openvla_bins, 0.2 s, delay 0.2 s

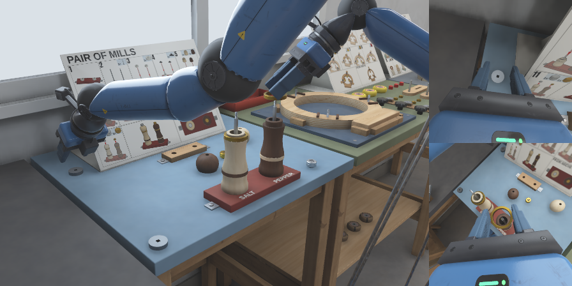R 130 -118 864, -70 67 24, -4 -37 93, 47. L -337 22 958, -47 46 75, 74 -25 62, 45. Base. Camera 422, 0 -93 -38

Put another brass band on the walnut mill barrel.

129 135 131 128 128 128 102 128 128 128 128 128 128 123 128 128 128
